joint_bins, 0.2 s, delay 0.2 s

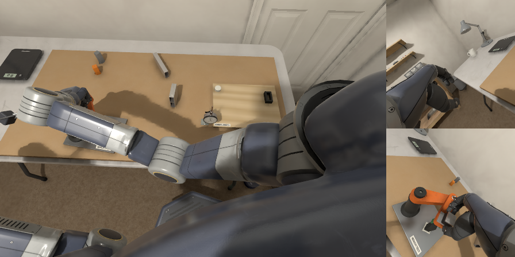R joints -48 51 3 55 -34 -82 51, 551 154 182, 4 -2 -100, 99 -14 5, 34, tips 15 22 124, 24 71 125, 6 71 125, -10 42 57, -22 41 52. L joints -3 11 46 112 5 -53 -13, 471 486 231, 42 29 -86, -71 -50 -51, 40, tips 15 -19 125, 24 -74 125, 6 -74 126, -10 -40 66, -21 -39 59. Torso joints 619. Base. Head -27 63. Camera 90 -27 707, 40 -21 -89, -46 -89 0

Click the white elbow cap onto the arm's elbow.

128 131 128 130 128 124 126 111 128 128 128 128 128 128 128 128 128 128 128 128 128 128 129 128 128 128 128 128 128 128 108 128 128 128 128 128 128 128 128 128 128 128 128 128 128 128 128 128 128 128 128 128
